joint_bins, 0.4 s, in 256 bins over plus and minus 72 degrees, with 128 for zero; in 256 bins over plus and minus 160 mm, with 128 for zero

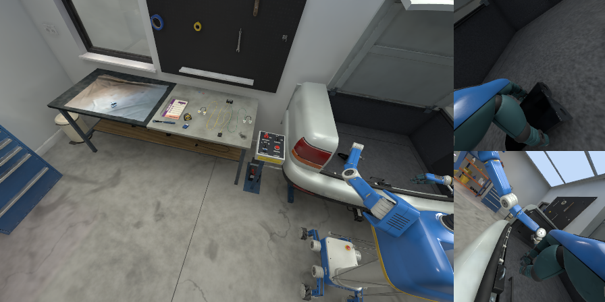R joints 14 51 7 112 104 -78 -44, 483 -230 663, 13 40 -91, 28 87 42, 0, tips 15 37 125, 16 57 126, 7 45 63. L joints 58 16 -27 45 49 -63 -19, 736 68 485, -7 5 -100, -77 64 9, 81, tips 15 -1 125, 21 -98 125, 4 -96 125. Torso joints 549. Base. Camera -428 1024 1705, 62 7 -78, 21 -97 8

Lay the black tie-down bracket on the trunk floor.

128 128 128 128 128 128 128 0 128 128 128 128 128 128 128 128 128 128 126 128 123 128 131 125 176 128 128 128 128 128 128 128 128 128 128 128 128 128
